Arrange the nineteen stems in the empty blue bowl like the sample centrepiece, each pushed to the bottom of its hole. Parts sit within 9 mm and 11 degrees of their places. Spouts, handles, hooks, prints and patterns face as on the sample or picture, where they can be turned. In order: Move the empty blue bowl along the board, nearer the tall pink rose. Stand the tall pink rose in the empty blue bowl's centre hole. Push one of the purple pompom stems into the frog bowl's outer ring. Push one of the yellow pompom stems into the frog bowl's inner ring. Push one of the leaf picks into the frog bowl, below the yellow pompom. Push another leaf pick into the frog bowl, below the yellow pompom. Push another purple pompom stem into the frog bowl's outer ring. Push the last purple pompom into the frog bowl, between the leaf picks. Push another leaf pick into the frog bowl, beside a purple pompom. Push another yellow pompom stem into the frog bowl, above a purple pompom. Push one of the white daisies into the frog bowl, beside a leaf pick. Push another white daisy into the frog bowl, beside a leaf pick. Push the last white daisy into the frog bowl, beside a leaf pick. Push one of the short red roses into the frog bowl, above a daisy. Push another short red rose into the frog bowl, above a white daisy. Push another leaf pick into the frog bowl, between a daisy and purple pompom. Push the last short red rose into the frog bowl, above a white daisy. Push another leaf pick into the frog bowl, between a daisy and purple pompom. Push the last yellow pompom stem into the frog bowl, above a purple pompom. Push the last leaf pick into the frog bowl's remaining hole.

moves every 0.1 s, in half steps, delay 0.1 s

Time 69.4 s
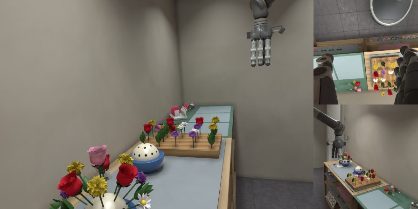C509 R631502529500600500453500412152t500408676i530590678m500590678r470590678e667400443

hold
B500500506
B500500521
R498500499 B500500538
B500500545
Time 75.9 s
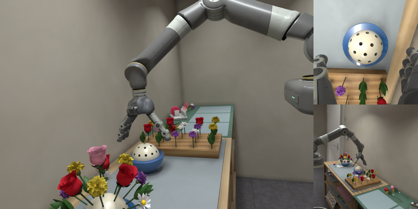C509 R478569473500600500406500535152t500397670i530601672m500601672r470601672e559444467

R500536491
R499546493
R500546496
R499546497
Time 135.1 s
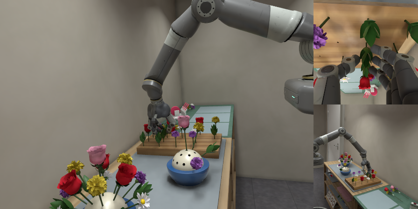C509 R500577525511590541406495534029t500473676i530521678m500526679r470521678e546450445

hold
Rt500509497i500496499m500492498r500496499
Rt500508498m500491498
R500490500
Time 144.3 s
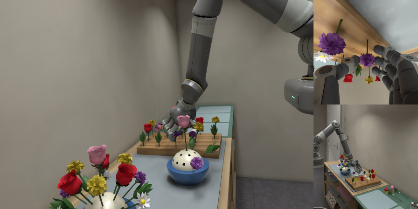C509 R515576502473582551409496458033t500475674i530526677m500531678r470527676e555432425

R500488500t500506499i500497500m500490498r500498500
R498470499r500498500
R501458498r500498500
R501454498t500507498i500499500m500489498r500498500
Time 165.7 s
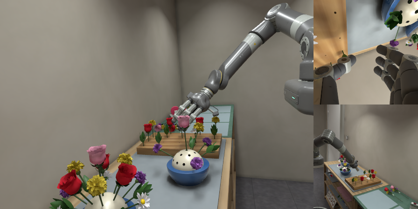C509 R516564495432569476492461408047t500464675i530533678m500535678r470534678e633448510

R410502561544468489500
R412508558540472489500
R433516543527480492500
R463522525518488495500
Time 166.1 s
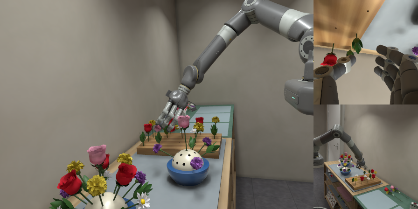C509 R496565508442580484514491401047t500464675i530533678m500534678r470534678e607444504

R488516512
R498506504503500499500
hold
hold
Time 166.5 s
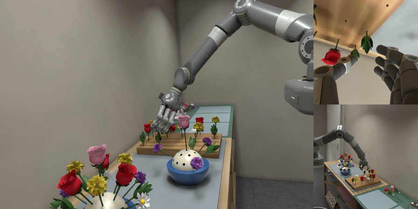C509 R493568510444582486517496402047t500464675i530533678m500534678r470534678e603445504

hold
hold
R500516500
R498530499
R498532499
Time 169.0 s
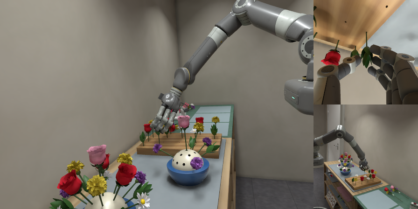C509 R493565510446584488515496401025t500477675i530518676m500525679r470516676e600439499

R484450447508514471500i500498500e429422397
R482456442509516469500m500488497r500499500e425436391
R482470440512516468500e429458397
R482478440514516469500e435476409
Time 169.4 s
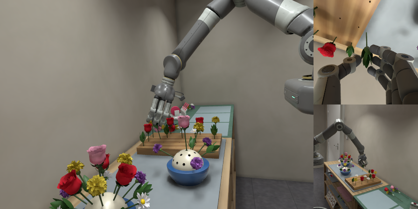C509 R490556499464593498505500400024t500477675i530517677m500525679r470516676e585426477

R481482437514518467500t500509497m500487496r500499500e437490418
R479486428518522464500e429506423
R477490418522524459500e421526431
R476496415525524458500e414544432
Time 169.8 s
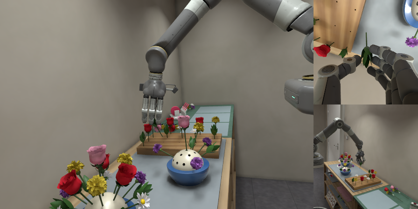C509 R487552484489599512491511401024t500478675i530517677m500525679r470515676e570427461

R477500418526524461500
R476506414527524462500
R478512405529524463500
R479520402529522464500
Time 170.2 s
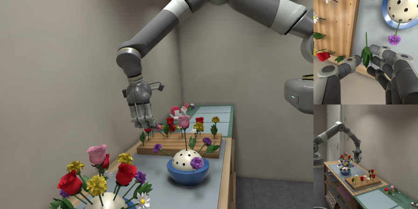C509 R483552469517595528481531407023t500478675i530517677m500524679r470515676e556436448

R482528405526518470500
R486536407524514475500
R492548412515508485500
R501560422
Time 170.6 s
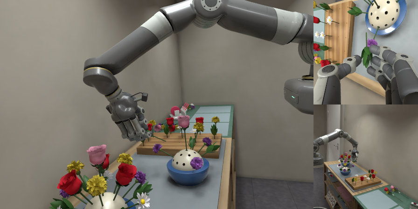C509 R479558446543580541478553418023t500478675i530517677m500525679r470515676e538464423

R510556452
R511544479
R507526494
hold
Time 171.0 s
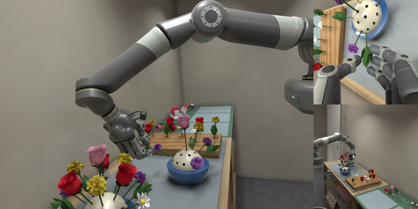C509 R480569437545579542478555419023t500478675i530517677m500525679r470515676e537470419

hold
Ri500498499
R502500501
R508504501
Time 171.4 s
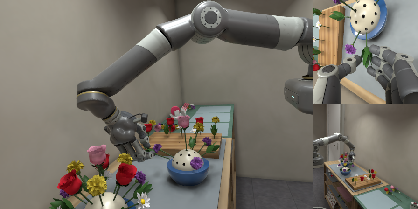C509 R481569437545579542478555419023t500478675i530516677m500524679r470515676e537469420

R514506504t500507498i500499500
R514508504t500505499i500500501m500489497r500501501
R512508503
R512506503
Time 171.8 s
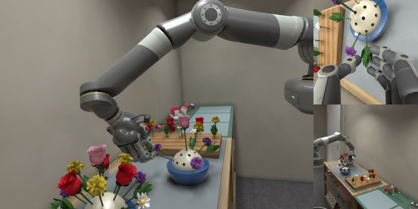C509 R483570437545579542478555419024t500477675i530516677m500524679r470515676e537467420

R513504501
R513506501
R511506500
R514508502t500508497i500499499m500489497
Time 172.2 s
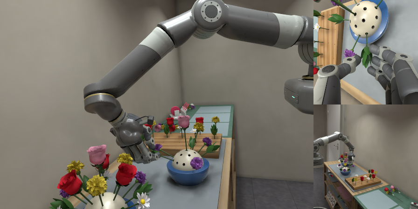C509 R485572438544579542478555419024t500477676i530516677m500524679r470516677e538465421

R519510502t500509497r500499499
R523512503t500510497i500498499m500488497r500498499
R523512503t500510497m500487496
R523510503
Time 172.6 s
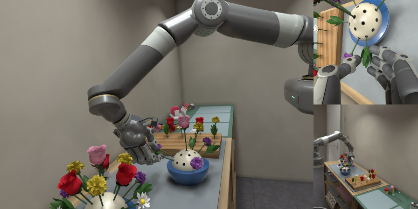C509 R489574438544579542478555419023t500478675i530516677m500524679r470515676e539463422

R520510504
R514508504
hold
hold
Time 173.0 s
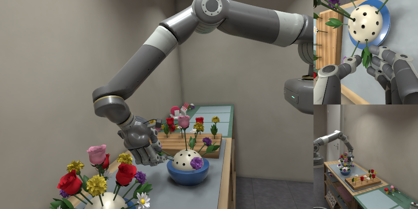C509 R491575438544579542478555419022t500478675i530515676m500524678r470514676e539461423

hold
R506504502t500504499m500493499
R504502502t500499500i500499500m500499500
Rt500498500i500502500m500501500r500502500
Rt500497500i500503500m500503500r500503500
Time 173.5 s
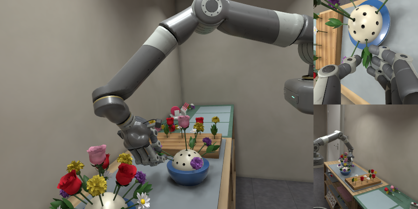C509 R491575438544579542478555419025t500477676i530515676m500525679r470514676e539462423

Rt500497500i500505500m500503500r500505500
Rt500492500i500511501m500507499r500511501
Rt500492500i500511501r500512501
Rt500495500i500509501m500503499
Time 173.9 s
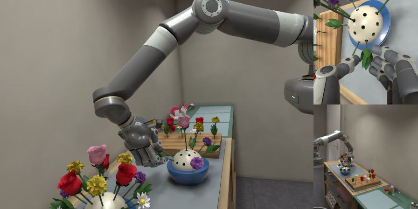C509 R491575438545579542478555419037t500470676i530525677m500531678r470524677e539462423

Rm500499500r500505501
R498498499t500499500r500503501
R485486494
R472470488i500501500
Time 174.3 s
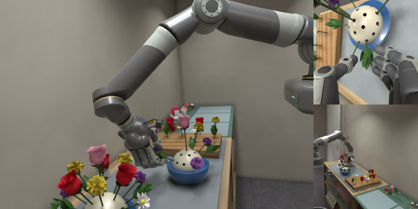C509 R491574438545579542478555419039t500468676i530529678m500530678r470529678e539462423

R466452488498500504500e503494499
R467436495496498509500t500496500i500505500m500504500r500505500
R484416521494498513500t500490500i500510500m500509500r500510500
R505406548493498517500t500491500m500509500
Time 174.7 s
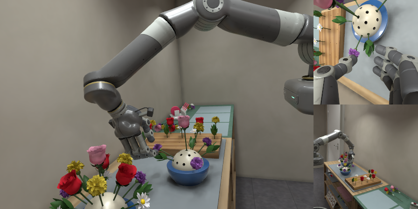C509 R484560438539583540476551418046t500465676i530534678m500534678r470534678e542454424

R534424572492498518500
R557450584492498518500
R572470590492498518500
R579478593491498520500
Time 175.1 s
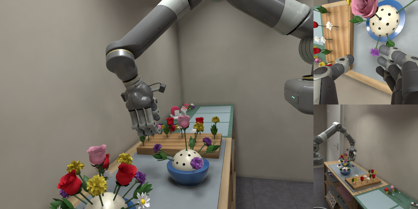C509 R494548456526590536471543414057t500459676i530539678m500540678r470539678e558430437

R585486596490498522500
R588492595490496522500
R588498593490496522500
R588502593491498525500
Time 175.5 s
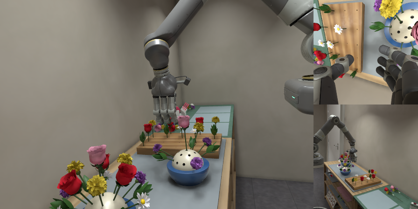C509 R513546476509595530466531411058t500459676i530539678m500540678r470540678e580414447

R590506594491498525500
R589508591490496524500
R577508579490496522500
R565508567494498519500
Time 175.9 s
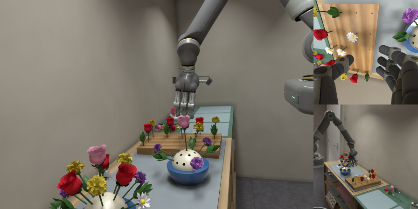C509 R532548496490597523464518408058t500459676i530539678m500540678r470540678e598406453

R557508560495498515500
R551510553494498513500
R546510546495498511500e533500525
R541510542498498510500e527500523
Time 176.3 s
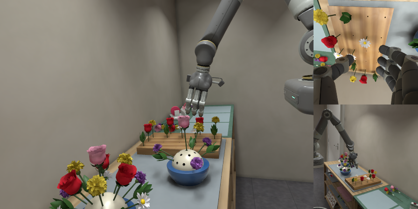C509 R543550508480596519464510407058t500459676i530539678m500540678r470540678e608406460

R537508540498498510500e533504530
R541508542496500509500
R543512542496500509500
R543512542496498509500
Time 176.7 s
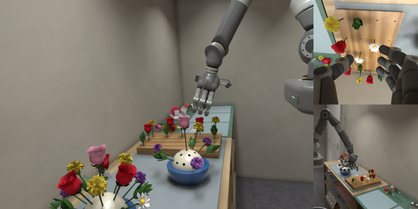C509 R552552517473595516464506407058t500459676i530539678m500540678r470540678e617407468

R543512541496498509500
R544512543497498512500
R550518550497498512500
R556524557495500511500
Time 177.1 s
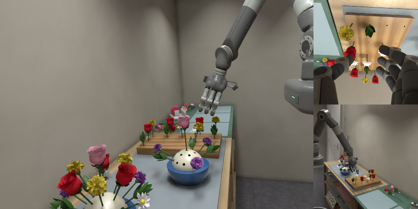C509 R562555527465593513465500406058t500459676i530539678m500540678r470540678e633412479

R554528552495500511500
R542528540498498510500
R526524525
R510512511499500502500
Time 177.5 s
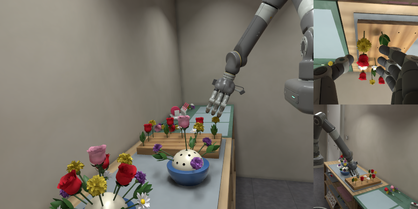C509 R571561536459591511466496406058t500459676i530539678m500540678r470540678e648421488

hold
hold
R499514497
R498530499
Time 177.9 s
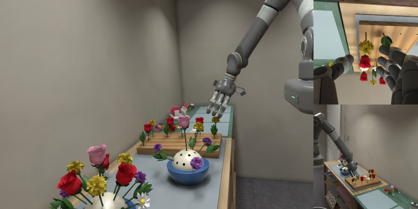C509 R572562536459591511466495406058t500459676i530539678m500540678r470540678e648423489

R497532501
R500528500t500502500i500498500m500497500r500498500
R501528498t500503500i500499501m500498500
R500524500i500497500m500497500r500497500
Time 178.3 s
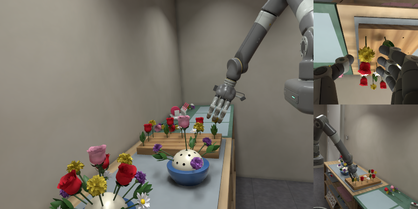C509 R571569536459591510466495406055t500460676i530538678m500538678r470539678e647427494

R502514501t500510500i500490500m500489500r500489500
R500504500t500512500i500488500m500488500r500488500
Rt500512500i500488500m500489500r500489500
Rt500502499i500501499m500499499r500500499
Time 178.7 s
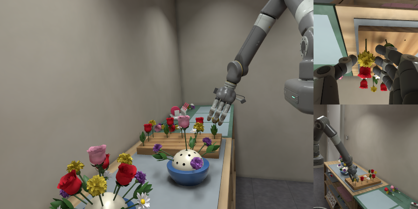C509 R571571536459591511466496406038t500468676i530527678m500530679r470527678e646428495

Rt500504498i500502499m500497498r500501499
Rt500508497i500500499m500494498r500500499
Rm500494498
R500496500t500510497i500495499m500491498r500495499
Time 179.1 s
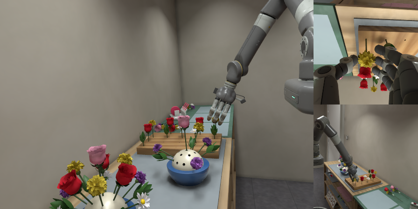C509 R571571536459591511466496406038t500470675i530528677m500532678r470527677e646428495

R500482500t500509498m500490498
R500468500m500489498
R501458498i500498500m500488498r500498500
R501452498m500487497
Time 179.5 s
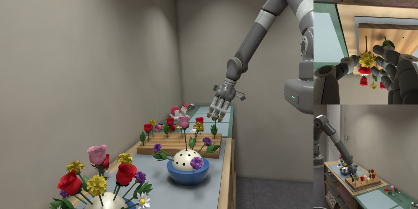C509 R571566536459591511466496406037t500472675i530524676m500532679r470524676e647425492

R498450499t500508498i500498500r500498500
R496446498499498497500
R488430488496498494500e478456449
R475416476497498492500e467446436
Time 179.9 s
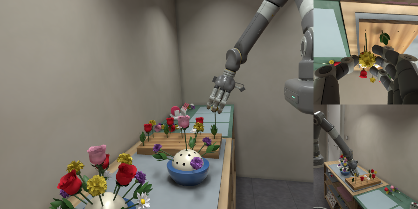C509 R571552535461592509466495406037t500472675i530522676m500532679r470522676e646416482

R456410457496496489500e457446429
R441416440495494487500
R427432427493494486500
R416450418493494486500
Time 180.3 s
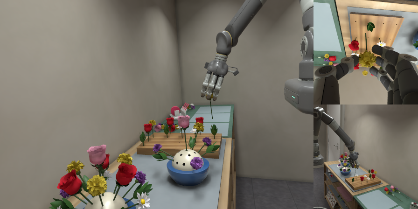C509 R559534522469595505469495405037t500472675i530522676m500532679r470521676e635405466

R412466412493494486500
R413480410491494485500
R413490410491494485500
R411498409491494485500
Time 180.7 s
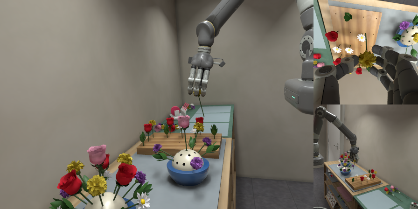C509 R539528502480598499473493404037t500472675i530522676m500532679r470521676e622404462

R411506409491494485500
R411512409493494486500
R413518408492494488500
R413522408492494488500
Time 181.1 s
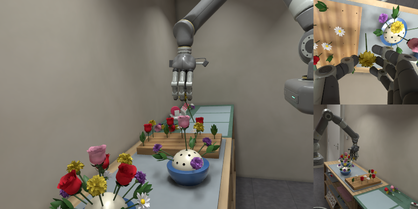C509 R522530484491599493476491403037t500472675i530522676m500532679r470521676e611407465

R415526409492494488500
R417532410491494490500
R424538413493496491500
R436542422495496491500
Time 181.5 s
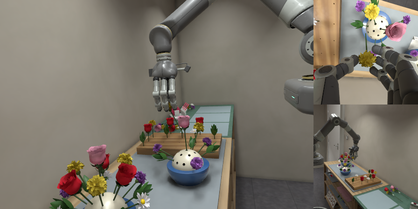C509 R502538461502599486479487403037t500472675i530522676m500532679r470521676e586420469

R457538442m500486497
R478532464498500499500
R493516486498500499500
R499504497
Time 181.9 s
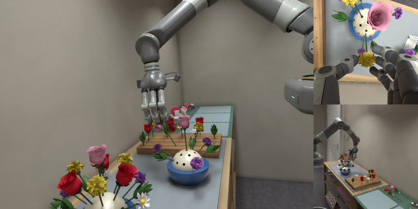C509 R496545452505599485479486403037t500472675i530522676m500532679r470521676e576426469

hold
hold
hold
hold
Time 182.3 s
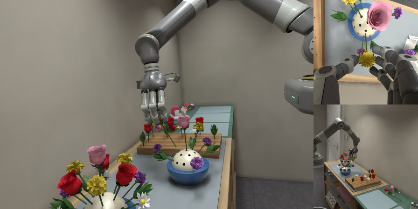C509 R496545452505599485479486403037t500472675i530522676m500532679r470521676e577426469

R505508498
R509514495
R508516497
R507514499
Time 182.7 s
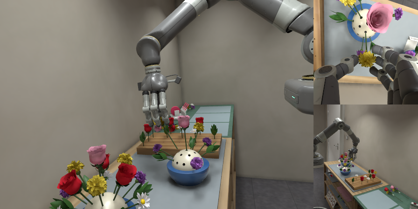C509 R497547452505599485480486403037t500472675i530522676m500532679r470521676e576426469

R508512497
R508510497
R505512498
R505512498
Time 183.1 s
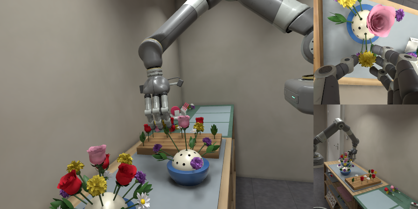C509 R498550451505599485479486403037t500472675i530522676m500532679r470521676e576427469

R508514497
R511516496
R512520497
R510520498
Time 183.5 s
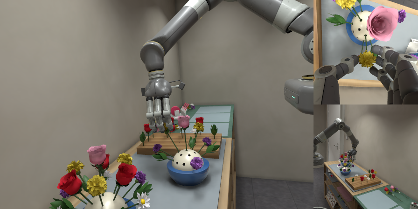C509 R500553450505599485480486403037t500472675i530522676m500532679r470521676e576427470

R507512499
hold
R503502499
hold
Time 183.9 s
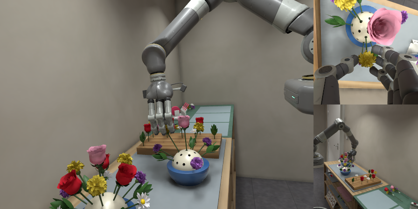C509 R501554450505599485480486403037t500472675i530522676m500532679r470521676e576427470

Rt500506499m500489497
Rt500502499m500496499
Rt500499500i500501500m500501500r500501500
Rt500498500i500502500m500502500r500502500
Rt500497500i500504500m500503500r500504500
R500500500t500496500i500504500m500503500r500504500
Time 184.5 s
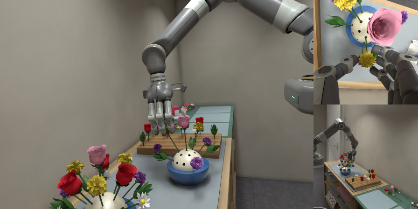C509 R501555450505599485479486403042t500469675i530524676m500534679r470523676e576427470

Rt500497500
Ri500505501m500499500r500506501
Rt500499500i500505501m500497499r500506501
Rt500499500i500505501
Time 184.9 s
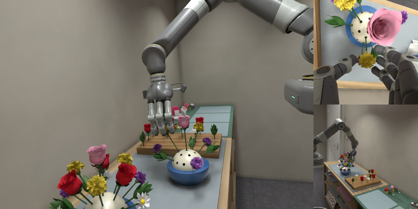C509 R501555450505599485479486403045t500467675i530529677m500535679r470529677e576427470

R499496502i500503501r500503501
R495490502
R492484503m500499500
R495488502
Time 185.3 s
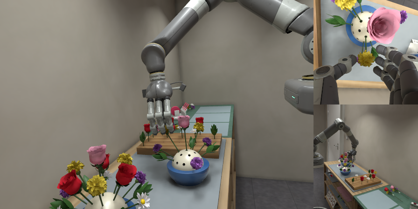C509 R500553450505599485480486403044t500466675i530532678m500534678r470532678e576427470

Rm500499500
hold
Rt500503501i500496500m500496500r500496500
Rt500510501i500489500m500489500r500490500
R500502500t500502500i500499500m500499500r500498500
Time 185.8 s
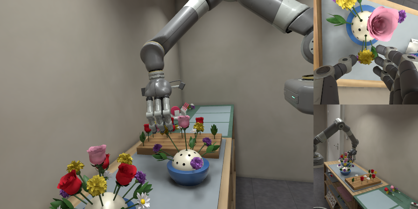C509 R500552451505599485480486403038t500469676i530528678m500530678r470528678e576427470

Rt500504498i500499499m500499499r500499499
Rm500498498
Rt500506499i500496500m500493499r500496500
hold
